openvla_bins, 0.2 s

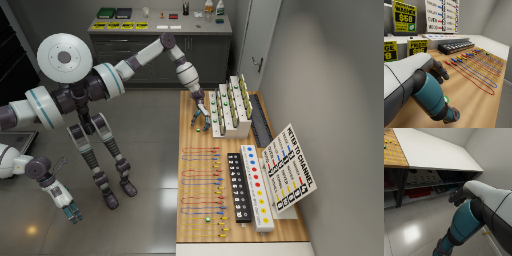R -570 376 1137, -2 68 73, 64 57 -52, 119, tips 21 -14 152, 30 130 154, 6 130 155. L 49 -13 1781, -39 92 5, -84 -37 40, 81, tips 21 -7 153, 30 -109 154, 6 -108 154. Base. Camera 2194, 1 -68 -73

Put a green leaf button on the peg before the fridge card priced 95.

128 128 128 128 128 128 255 128 128 128 128 128 128 128 128 128 128 129 128 143 140 122 133 128 122 128 128 134 128 128 133 128 128 128 128
